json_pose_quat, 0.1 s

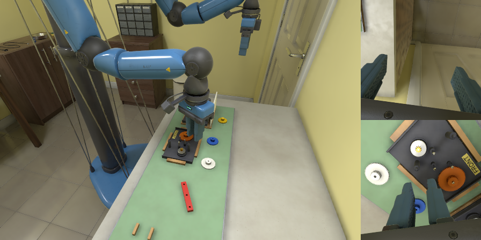R 520 -228 924, 0 0 -100, -89 45 0, 21. L 595 226 1061, 0 0 -100, 0 100 0, 94. Base. Camera 643 -655 1312, -30 74 -60, 93 36 -2
{"right": {"position": [0.520, -0.228, 0.924], "rotation": [0.002, -0.522, 0.853, 0.001], "gripper": 0.021}, "left": {"position": [0.595, 0.226, 1.061], "rotation": [0.000, 0.000, 1.000, 0.000], "gripper": 0.094}, "base": [0.000, 0.000, 0.000]}

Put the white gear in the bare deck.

{"right": {"position": [0.556, -0.260, 0.926], "rotation": [0.001, -0.508, 0.861, 0.000], "gripper": 0.028}}
